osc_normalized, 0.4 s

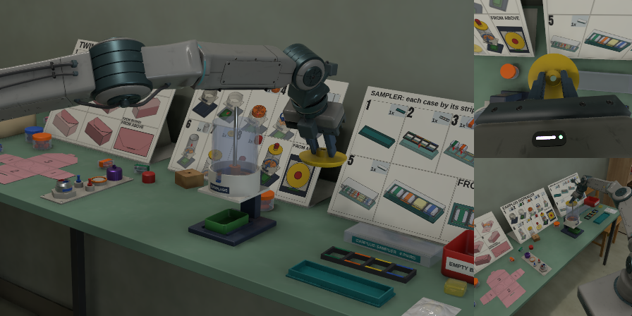R 854 -76 176, 47 30 -83, 55 -84 0, 27. Camera -6 -1369 623, 44 85 -29, 89 -45 3

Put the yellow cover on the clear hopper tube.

[-0.314, -0.084, 0.433, 0.003, -0.003, -0.177, 0.69]
